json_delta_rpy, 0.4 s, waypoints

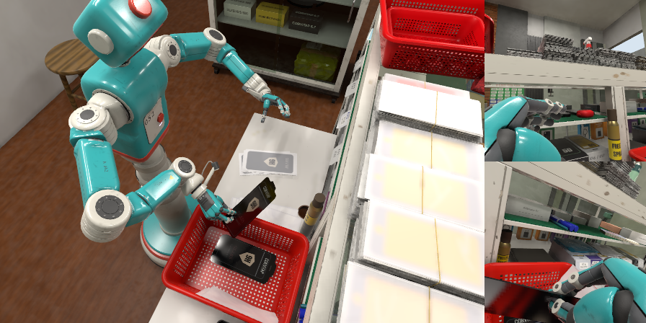R 385 -157 189, 63 22 -75, 60 -74 29, 0, tips 9 29 81, 16 32 83, 4 39 81, -7 29 37, -15 27 34. L 389 166 219, 30 -90 -31, -81 -7 -58, 63, tips 10 8 81, 14 -69 82, 3 -70 83, -8 -70 80, -19 -69 68. Camera 531 -450 876, -21 54 -82, 93 36 0

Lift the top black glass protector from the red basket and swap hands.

{"right": {"position": {"x": 19.9, "y": 41.3, "z": -4.3}, "rotation": {"roll": 4.7, "pitch": -4.3, "yaw": 16.2}, "grip": 0.02, "thumb": {"thumb_x": 5.9, "thumb_y": 18.3, "thumb_z": -10.1}, "index": {"index_x": -4.4, "index_y": -12.0, "index_z": -6.0}, "middle": {"middle_x": 0.1, "middle_y": -5.9, "middle_z": -3.6}, "ring": {"ring_x": 0.0, "ring_y": 0.0, "ring_z": -0.2}, "little": {"little_x": 0.4, "little_y": 0.1, "little_z": 0.9}}, "left": {"position": {"x": 0.3, "y": -0.2, "z": -0.2}, "rotation": {"roll": 0.1, "pitch": -0.2, "yaw": 0.0}, "thumb": {"thumb_x": 0.0, "thumb_y": -0.1, "thumb_z": 0.0}, "ring": {"ring_x": -0.1, "ring_y": 0.0, "ring_z": 0.0}}}
